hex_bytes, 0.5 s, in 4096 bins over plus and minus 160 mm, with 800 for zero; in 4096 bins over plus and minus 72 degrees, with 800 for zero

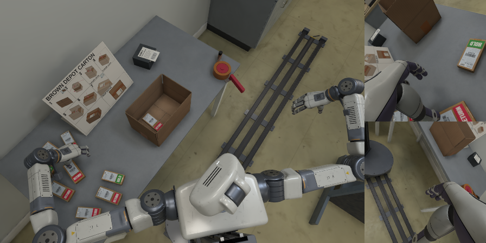R 631 993 488, 17 98 -1, -98 17 6, 96, tips 15 -12 123, 21 106 124, 4 107 125, -12 107 122, -28 104 102. L -463 1109 273, -6 100 -7, -72 -9 -69, 80, tips 15 1 125, 24 -94 125, 6 -94 126, -10 -40 66, -21 -39 59. Base. Camera 1227, 3 92 40, 100 -3 0

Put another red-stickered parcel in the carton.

800800800800800800000800800800800800800800800800800800800800800800728A7A9F682F7FB8222A4800800800800800800800800800800800800800800800800800800
